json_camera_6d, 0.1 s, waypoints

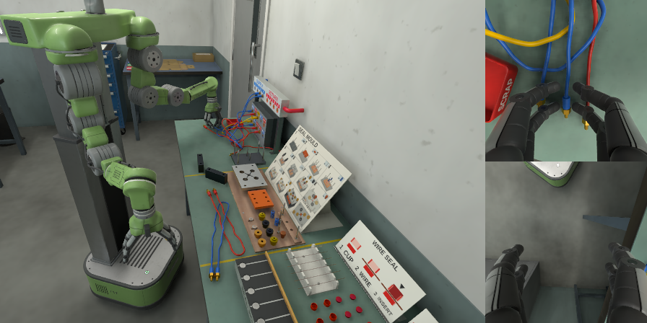R -288 273 867, -6 85 52, 93 -14 33, 126, tips 18 -74 147, 18 74 147, -18 74 147, -18 -74 147. L -180 -226 1742, 3 91 42, -81 27 -53, 18, tips 18 17 147, 18 -17 147, -18 -17 146, -18 18 146. Base. Camera 756, 6 -85 -52
{"right": {"position": [-0.288, 0.273, 0.867], "rotation": [-0.355, -0.509, 0.784, 0.933, -0.136, 0.334], "gripper": 0.126, "thumb": [0.018, -0.074, 0.147], "index": [0.018, 0.074, 0.147], "middle": [-0.018, 0.074, 0.147], "ring": [-0.018, -0.074, 0.147]}, "left": {"position": [-0.180, -0.226, 1.742], "rotation": [0.588, 0.322, -0.742, -0.809, 0.265, -0.525], "gripper": 0.018, "thumb": [0.018, 0.017, 0.147], "index": [0.018, -0.017, 0.147], "middle": [-0.018, -0.017, 0.146], "ring": [-0.018, 0.018, 0.146]}, "base": [0.000, 0.000, 0.000]}

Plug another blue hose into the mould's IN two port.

{"right": {"position": [-0.289, 0.272, 0.868], "rotation": [-0.355, -0.509, 0.784, 0.933, -0.136, 0.334], "gripper": 0.126, "thumb": [0.018, -0.074, 0.147], "index": [0.018, 0.074, 0.147], "middle": [-0.018, 0.074, 0.147], "ring": [-0.018, -0.074, 0.147]}, "left": {"position": [-0.181, -0.222, 1.743], "rotation": [0.586, 0.322, -0.743, -0.809, 0.265, -0.524], "gripper": 0.019, "thumb": [0.018, 0.017, 0.147], "index": [0.018, -0.017, 0.147], "middle": [-0.018, -0.017, 0.146], "ring": [-0.018, 0.017, 0.146]}, "base": [0.000, 0.000, 0.000]}
